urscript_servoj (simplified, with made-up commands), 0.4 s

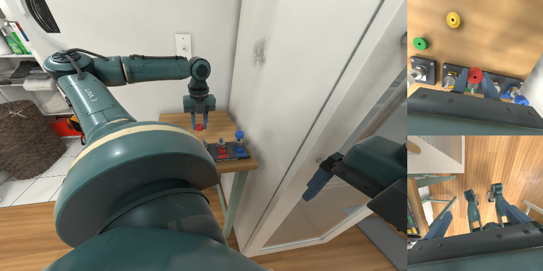R joints 111 5 -77 105 -66 98 -76, 283 56 167, 0 0 -100, 0 -100 0, 110. L joints 53 119 -50 119 108 -88 78, 247 500 91, 0 1 -100, 96 -29 0, 32. Torso joints 256. Base. Head 65 36. Camera 67 79 379, 34 73 -59, 90 -43 0
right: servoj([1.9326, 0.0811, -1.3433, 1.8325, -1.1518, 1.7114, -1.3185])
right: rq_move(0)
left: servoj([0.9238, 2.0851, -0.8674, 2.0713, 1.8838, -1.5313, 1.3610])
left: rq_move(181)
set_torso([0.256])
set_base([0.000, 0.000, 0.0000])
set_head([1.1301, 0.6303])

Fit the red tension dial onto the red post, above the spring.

right: servoj([1.9333, 0.0816, -1.3422, 1.8327, -1.1510, 1.7115, -1.3183])
left: servoj([0.8334, 1.8137, -0.5728, 2.1115, 1.8502, -1.7180, 1.6739])
left: rq_move(200)
set_head([1.1291, 0.6301])
